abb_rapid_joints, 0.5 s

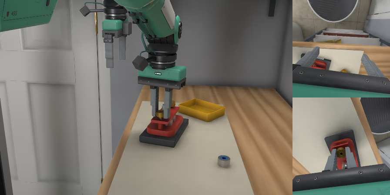R joints 84 18 -113 103 -102 68 -168, 484 -13 87, 0 0 -100, -98 22 0, 22. L joints 113 29 -135 144 73 -55 112, 313 151 181, 0 0 -100, 0 100 0, 110. Torso joints 727. Camera 621 -777 382, -21 93 -31, 97 23 1
T_ROB_R: MoveAbsJ [84.4,17.7,-112.7,103.4,-101.8,67.7,-168.3], vmax, fine, tool0;
T_ROB_R: g_MoveTo 21.6;
T_ROB_L: MoveAbsJ [112.5,29.3,-135.5,144.3,73.3,-54.6,112.4], vmax, fine, tool0;
T_ROB_L: g_MoveTo 110.0;
Set_torso [726.9];

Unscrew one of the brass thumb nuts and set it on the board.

T_ROB_R: MoveAbsJ [84.6,17.8,-112.5,103.5,-101.5,68.0,-168.5], vmax, fine, tool0;
T_ROB_R: g_MoveTo 33.6;
T_ROB_L: MoveAbsJ [112.5,29.2,-135.5,144.2,73.3,-54.6,112.4], vmax, fine, tool0;
